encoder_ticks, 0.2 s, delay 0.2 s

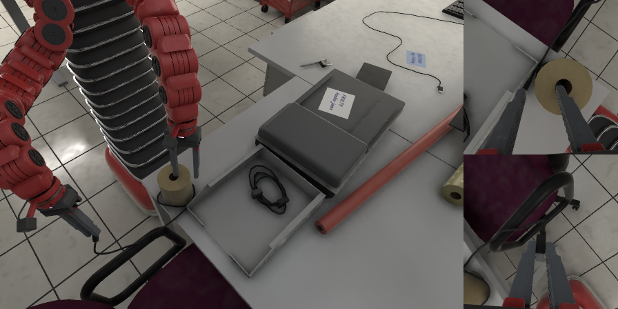R joints 11 8 28 20 66 -30 -150, 564 -418 64, 36 9 -93, -67 -66 -33, 14. L joints -72 35 31 -9 -4 -17 141, 618 -154 120, 16 -20 -97, -77 -64 0, 44. Torso joints 705. Camera 981 -352 730, -42 43 -80, 69 72 2
2171,2138,2372,2277,2799,1709,339,14,1233,2443,2401,1947,2006,1859,3655,44,705

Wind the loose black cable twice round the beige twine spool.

2171,2138,2372,2277,2799,1708,340,0,1216,2428,2397,1958,2054,1853,3652,44,704
